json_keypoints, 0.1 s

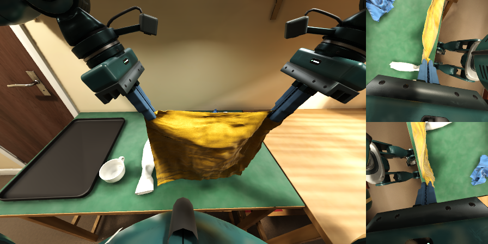R 335 -204 1146, 0 34 -94, 100 0 0, 2. L 340 73 1147, 1 -41 -91, -100 0 -1, 2. Base. Head 0 40. Camera 114 0 1311, 77 0 -64, 0 -100 0
{"right": {"points": [335.8, -244.6, 1258.9, 324.4, -203.9, 1146.1, 346.2, -203.9, 1146.0]}, "left": {"points": [338.8, 122.1, 1256.5, 328.7, 73.0, 1147.0, 350.7, 72.8, 1147.2]}, "base": [0.0, 0.0, 0.000], "head": [0.000, 0.697]}

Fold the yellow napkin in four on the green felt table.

{"right": {"points": [316.5, -245.6, 1248.9, 305.3, -204.9, 1136.1, 325.5, -204.9, 1135.9]}, "left": {"points": [319.4, 123.2, 1247.5, 309.5, 74.0, 1138.1, 330.0, 73.8, 1138.2]}}
